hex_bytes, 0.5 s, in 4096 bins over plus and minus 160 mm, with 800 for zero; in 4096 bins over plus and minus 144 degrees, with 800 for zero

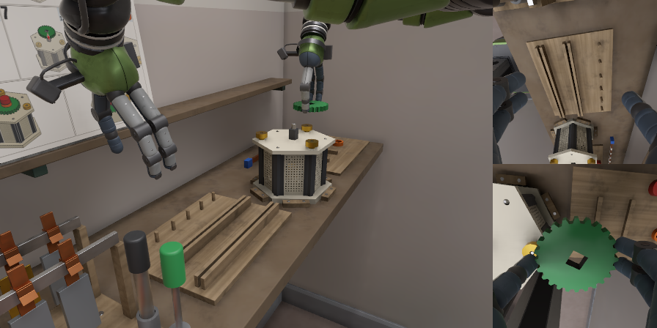R 153 171 847, 1 100 3, 37 -3 93, 79, tips 0 -47 145, 12 48 146, -12 49 146. L -150 148 431, 15 98 15, -72 0 69, 99, tips 0 59 146, 12 -58 147, -12 -57 147. Base. Camera 351, -1 36 93, 100 3 0

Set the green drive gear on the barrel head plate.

8912FA7877FE8097077E080080080080080080080080080080480080180080080035B800800800800800800800800800800800800
